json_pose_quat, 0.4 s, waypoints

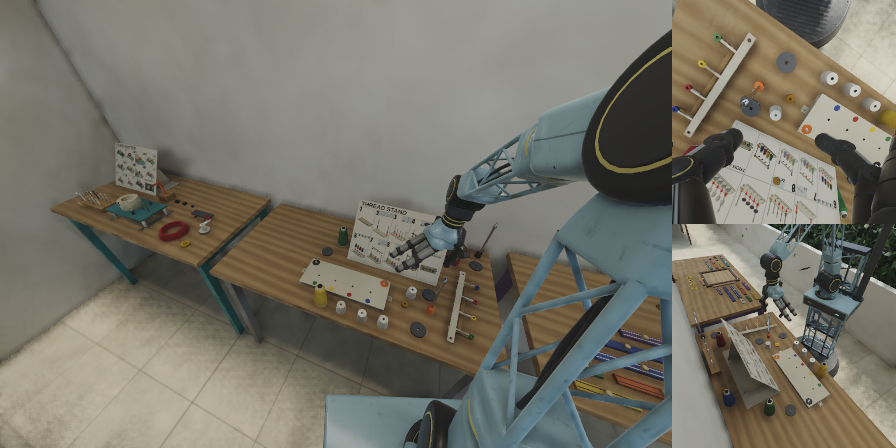R 537 -97 243, 0 8 -100, -13 99 8, 87, tips 0 -62 176, 30 125 157, 0 48 178, -30 125 157. Base. Camera 25 206 827, 77 3 -64, 3 -100 0
{"arm": {"position": [0.537, -0.097, 0.243], "rotation": [0.001, -0.067, 0.997, 0.038], "gripper": 0.087, "thumb": [0.000, -0.062, 0.176], "index": [0.030, 0.125, 0.157], "middle": [0.000, 0.048, 0.178], "ring": [-0.030, 0.125, 0.157]}, "base": [0.000, 0.000, 0.000]}

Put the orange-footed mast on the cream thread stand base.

{"arm": {"position": [0.513, -0.150, 0.236], "rotation": [0.000, -0.077, 0.996, 0.039], "gripper": 0.056, "thumb": [0.000, -0.047, 0.176], "middle": [0.000, 0.029, 0.178]}, "base": [0.000, 0.000, -0.001]}
